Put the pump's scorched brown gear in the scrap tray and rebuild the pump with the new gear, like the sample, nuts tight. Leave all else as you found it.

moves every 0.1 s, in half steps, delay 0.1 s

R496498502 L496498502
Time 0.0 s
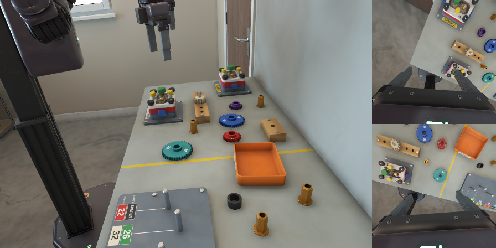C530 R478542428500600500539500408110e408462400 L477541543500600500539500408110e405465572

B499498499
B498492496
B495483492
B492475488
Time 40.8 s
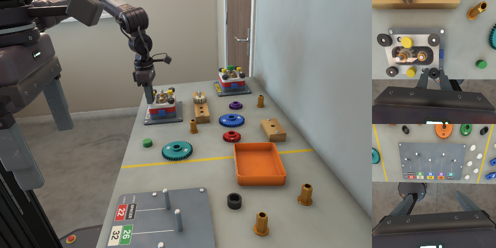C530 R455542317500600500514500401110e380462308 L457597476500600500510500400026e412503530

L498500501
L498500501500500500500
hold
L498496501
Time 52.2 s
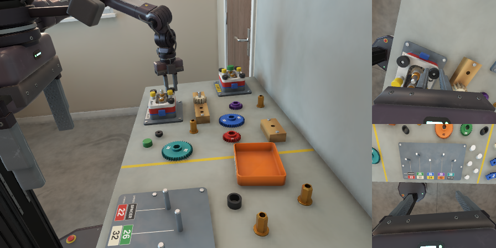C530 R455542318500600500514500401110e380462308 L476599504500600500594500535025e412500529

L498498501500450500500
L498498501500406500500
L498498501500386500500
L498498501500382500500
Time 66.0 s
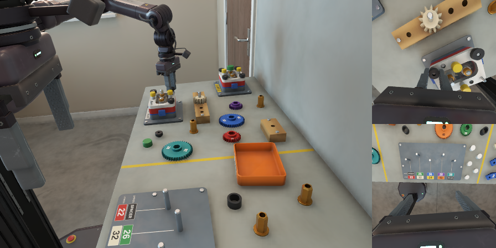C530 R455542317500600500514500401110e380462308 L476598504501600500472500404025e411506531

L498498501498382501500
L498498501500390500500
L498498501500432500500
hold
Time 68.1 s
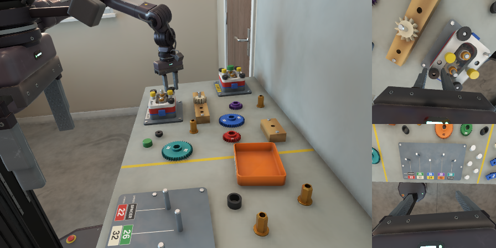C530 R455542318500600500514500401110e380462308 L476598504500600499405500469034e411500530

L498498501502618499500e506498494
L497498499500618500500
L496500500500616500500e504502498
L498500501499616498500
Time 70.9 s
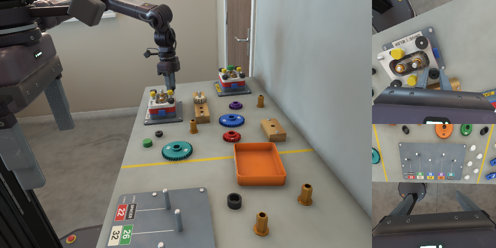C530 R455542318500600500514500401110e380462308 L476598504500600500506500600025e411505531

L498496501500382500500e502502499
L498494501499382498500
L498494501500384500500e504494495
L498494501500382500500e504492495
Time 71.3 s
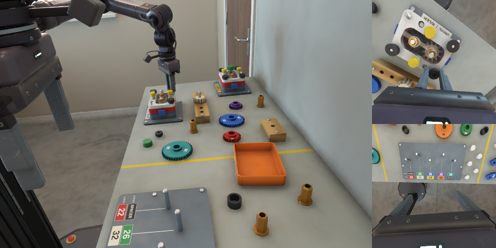C530 R455542318500600500514500401110e380462308 L476598504500600500426500567025e411505531

L498494501499382498500
L498494501500382500500e504496495
L498494501500382500500
L498494501500382500500e504494495
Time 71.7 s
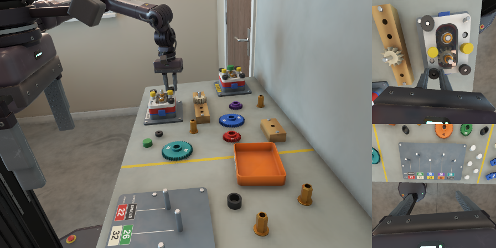C530 R455542318500600500514500401110e380462308 L476598504500600500400500495025e411506531

L496492502500382500500
L496492502500382500500e502500499
L496492502500382500500e504494495
L496492502500384500500e504496495
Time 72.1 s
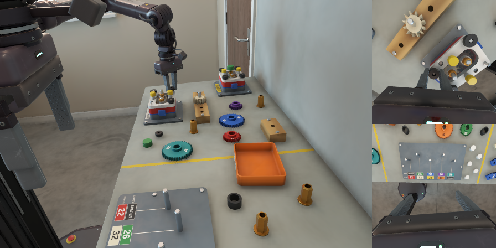C530 R455542318500600500514500401110e380462308 L476598504500600500452500413025e411505531

L496492502500384500500e504494495
L496492502500382500500e506496494
L496492500500382500500
L496498500500392500500
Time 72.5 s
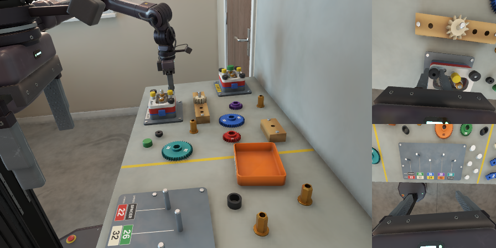C530 R455542317500600500514500401110e380462308 L476597504501600500537500407025e410505532

L496500502498432501500
hold
hold
hold
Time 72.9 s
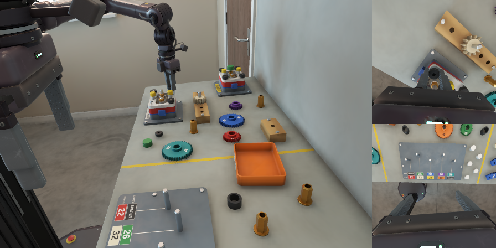C530 R455542318500600500514500401110e380462308 L476597504500600499555499416025e410507532

L497486499e505480493
L495470496500506500500e504468491
L489460479500544500500e501468493
L478460455500584500500e505470488
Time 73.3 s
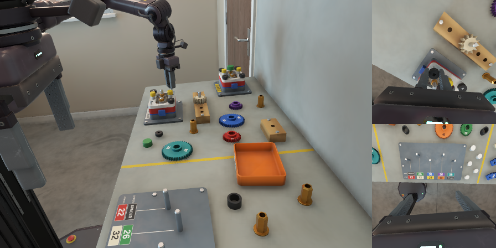C530 R455542318500600500514500401110e380462308 L475592502500600499542499409025e410502531

L465474421502602499500e509474486
L455490393502606499500e520480478
L450498379500608500500e531482468
L449498378499608503500e538480460
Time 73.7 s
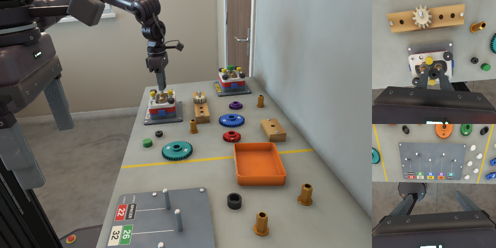C530 R455542318500600500514500401110e380462308 L466588480501600500464500407025e413497527

L447498379498608501500e542482451
L447504383500608500500e545484444
L452528392500608500500e553498433
L459556406498606501500
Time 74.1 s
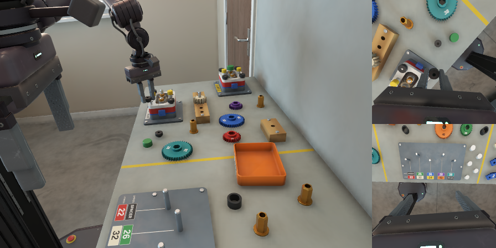C530 R455542317500600500514500401110e380462308 L456591454500600501406500465025e424493514

L471584436498606501500
L484596465497606499500
L492586489497604499500
L496564500499596498500
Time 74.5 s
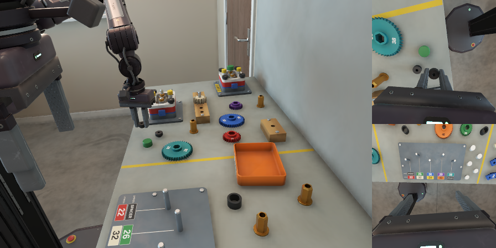C530 R455542317500600500514500401110e380462308 L452612444499600500414499552025e432501504

L496540502499560498500
L498522501499522498511
L498510501
hold
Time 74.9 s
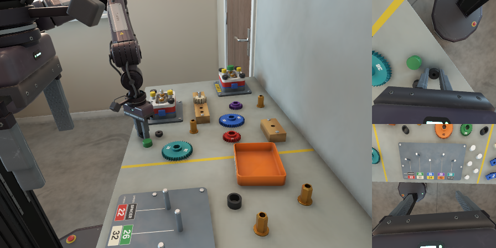C530 R455542317500600500514500401110e380462308 L451617444500600499425500567025e433503502

hold
hold
hold
hold
L499478503
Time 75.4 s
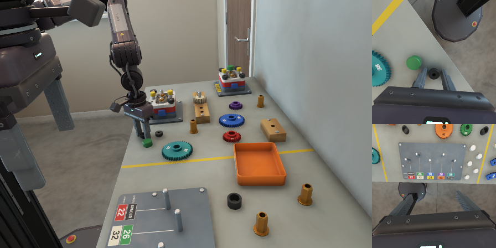C530 R455542317500600500514500401110e380462308 L451616444500600499425500566036e433503502

L499458503500506500500e493468499
L496450502500544500500
L497446504500586500500
L505432509500604500500
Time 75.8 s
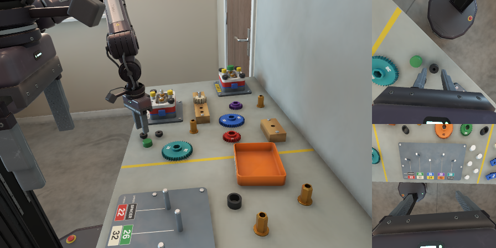C530 R455542317500600500514500401110e380462308 L452606444500600499451500587036e431494502

L511420517500606500503e469426501
L521420532500608500500e462426504
L534430548500608500500e460438510
L544454563500606500500e469458510
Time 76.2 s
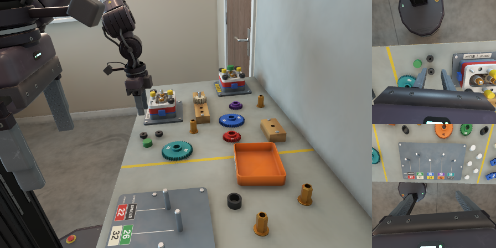C530 R455542317500600500514500401110e380462308 L458588453500600500540500592038e422479504

L554480571500606500500e480474504
L556494577500606500500e487482498
L558498576500608500500e494484489
L551502566500608500500e503500496
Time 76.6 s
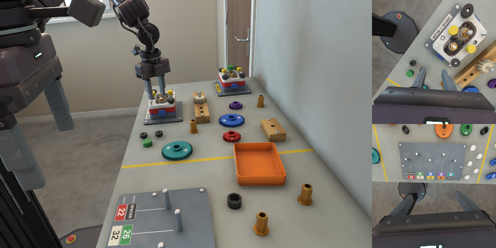C530 R455542317500600500514500401110e380462308 L471587469499600500594501534039e419473504

L541506555501604497500e509526518
L526518541499604498500e514546531
L514530527500602500500e517556532
L505540513502570499500e518556522
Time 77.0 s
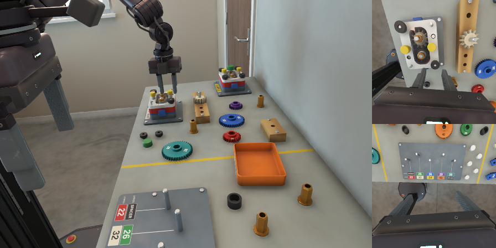C530 R455542317500600500514500401110e380462308 L476591476500600500594500466039e421482510

L500542504502528499500e518550513
L498534501500506500500e514540509
L498522501500500500478e510528506
hold
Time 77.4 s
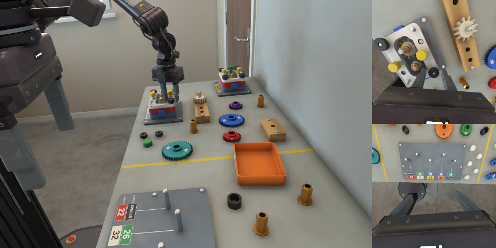C530 R455542317500600500514500401110e380462308 L477599477500600500589501455039e423490513

L496502502
L498500501499500498500
hold
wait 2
L497500499500500500490
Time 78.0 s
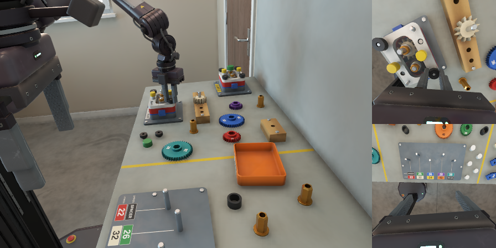C530 R455542318500600500514500401110e380462308 L477599477500600501589500455025e423490513

hold
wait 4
L497500499499450498500e499532519
L497500499499400498500
L497500499497382499500
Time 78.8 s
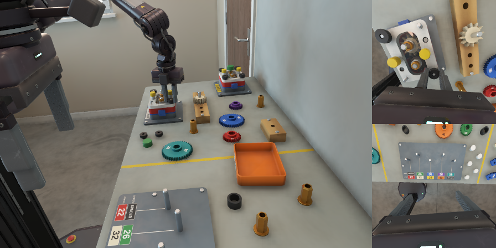C530 R455542318500600500514500401110e380462308 L477599477500600501599500490025e423495516

L497500499497380499500
L497500499499382498500
L497500499499382498500e501520506
L497500499499382498500
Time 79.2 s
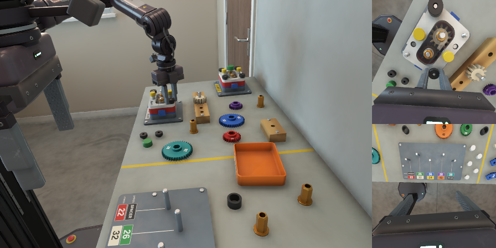C530 R455542318500600500514500401110e380462308 L476599477499600500561500579025e423500518

L497500499499382498500e500516504
L497500499499382498500
L497498499499382498500
L498498501500382500500e501512502
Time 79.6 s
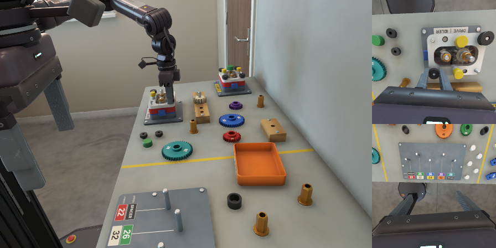C530 R455542317500600500514500401110e380462308 L476599476499600500487500599025e422505520

L498498501500382500500e503496496
L498498501500382500500e503496496
L498498501500382500500e503498496
L498498501500384500500e504506495
